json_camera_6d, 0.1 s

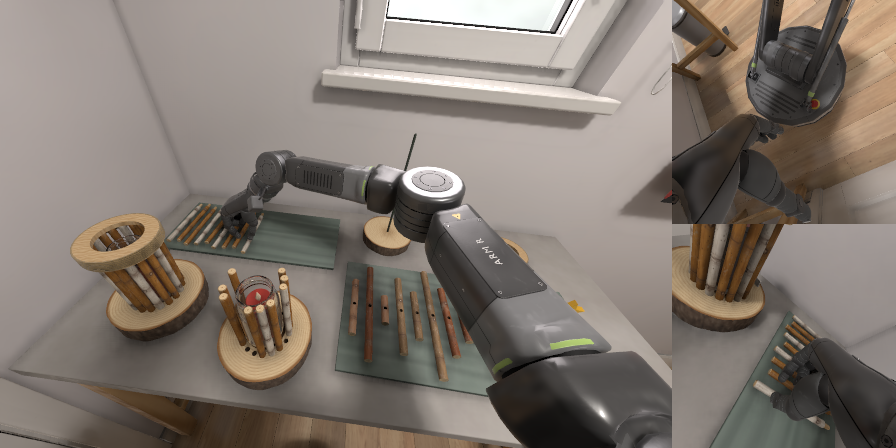R -239 28 614, -7 76 65, -99 -10 2, 6, tips 15 31 125, 16 62 125, 7 43 74, -10 40 66, -22 39 59. L -340 504 348, -54 66 52, -84 -42 -34, 96, tips 15 12 123, 21 -106 124, 4 -106 125, -13 -107 122, -28 -104 102. Base. Head -24 32. Camera 1270, 7 -76 -65
{"right": {"position": [-0.239, 0.028, 0.614], "rotation": [-0.082, 0.642, -0.762, -0.994, -0.104, 0.019], "gripper": 0.006, "thumb": [0.015, 0.031, 0.125], "index": [0.016, 0.062, 0.125], "middle": [0.007, 0.043, 0.074], "ring": [-0.010, 0.040, 0.066], "little": [-0.022, 0.039, 0.059]}, "left": {"position": [-0.340, 0.504, 0.348], "rotation": [0.001, 0.620, -0.785, -0.842, -0.423, -0.335], "gripper": 0.096, "thumb": [0.015, 0.012, 0.123], "index": [0.021, -0.106, 0.124], "middle": [0.004, -0.106, 0.125], "ring": [-0.013, -0.107, 0.122], "little": [-0.028, -0.104, 0.102]}, "base": [0.000, 0.000, 0.000], "head": [-0.423, 0.558]}

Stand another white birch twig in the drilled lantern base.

{"right": {"position": [-0.239, 0.030, 0.615], "rotation": [-0.083, 0.646, -0.759, -0.994, -0.107, 0.017], "gripper": 0.007, "thumb": [0.015, 0.032, 0.125], "index": [0.016, 0.062, 0.125], "middle": [0.007, 0.043, 0.074], "ring": [-0.010, 0.040, 0.066], "little": [-0.021, 0.039, 0.059]}, "left": {"position": [-0.340, 0.504, 0.348], "rotation": [0.001, 0.619, -0.785, -0.841, -0.424, -0.336], "gripper": 0.096, "thumb": [0.015, 0.012, 0.123], "index": [0.021, -0.106, 0.124], "middle": [0.004, -0.106, 0.125], "ring": [-0.013, -0.107, 0.122], "little": [-0.028, -0.104, 0.102]}, "base": [0.000, 0.000, 0.000], "head": [-0.423, 0.558]}
